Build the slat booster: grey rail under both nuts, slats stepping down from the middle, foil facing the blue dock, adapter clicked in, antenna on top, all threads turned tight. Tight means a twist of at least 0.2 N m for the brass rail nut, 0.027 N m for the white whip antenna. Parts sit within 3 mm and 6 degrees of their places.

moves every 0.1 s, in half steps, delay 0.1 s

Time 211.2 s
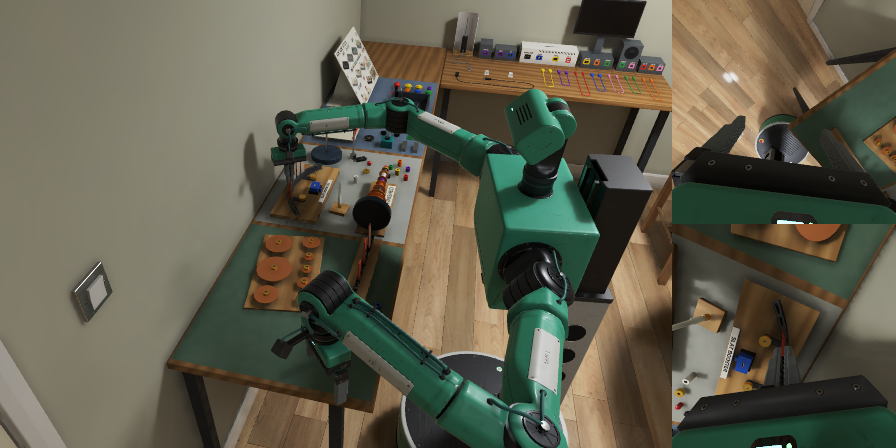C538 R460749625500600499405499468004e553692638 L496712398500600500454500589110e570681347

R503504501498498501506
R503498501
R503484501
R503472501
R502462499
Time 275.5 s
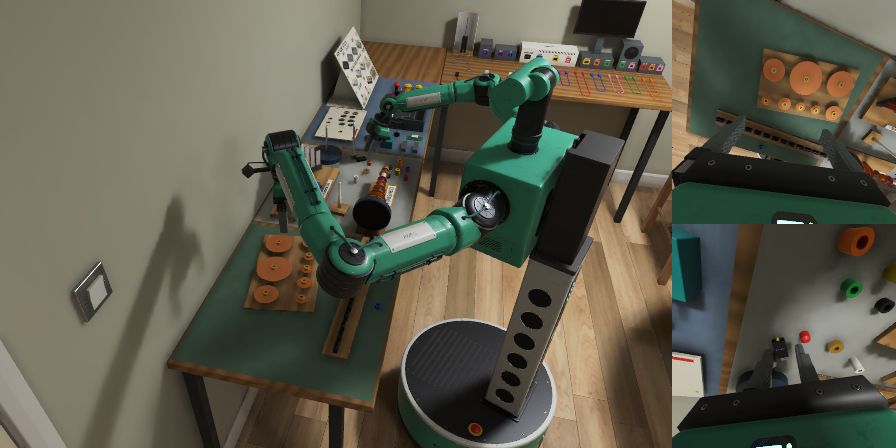C538 R533771712464592488533500406032e642697701 L467712523500600500505500600110e506681442

R484528508501496502500
R483536504500496500500
R487532499
R495518496
hold
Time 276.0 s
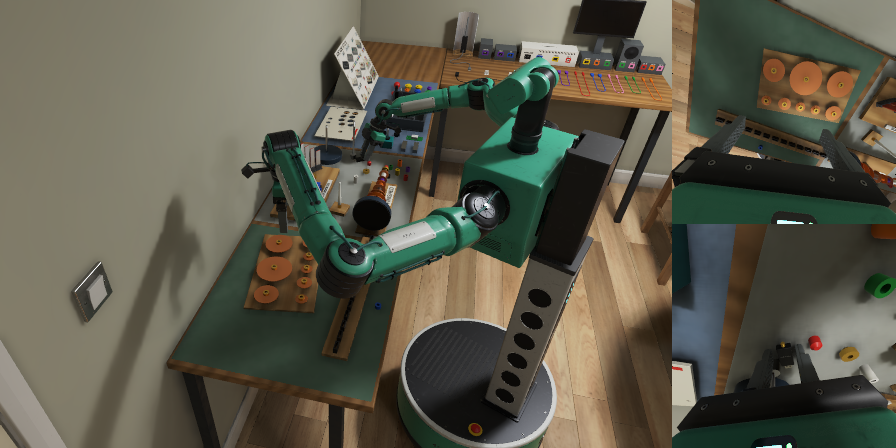C538 R529779712464592487535500406032e637702700 L467712523500600500505500600110e506681442

hold
R503498501500500500468
hold
hold
hold
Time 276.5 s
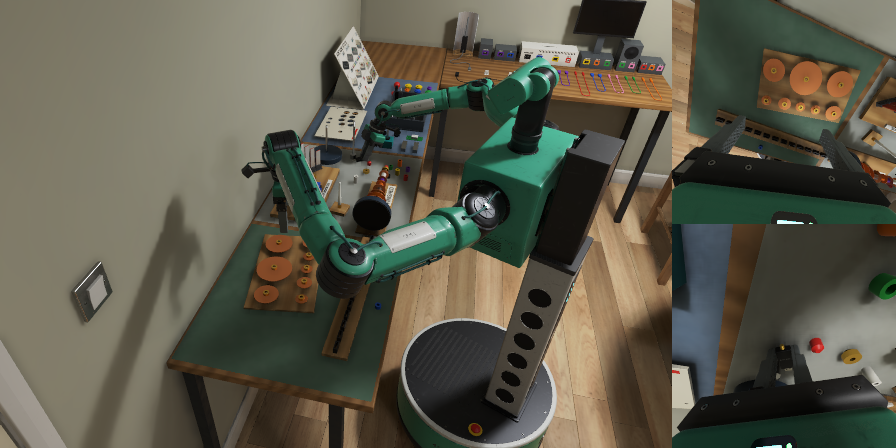C538 R529779712464592487535500406021e637702700 L467712523500600500505500600110e506681442

R504498499
R522498507
R540498514
R557498520
R559498521
R555498518
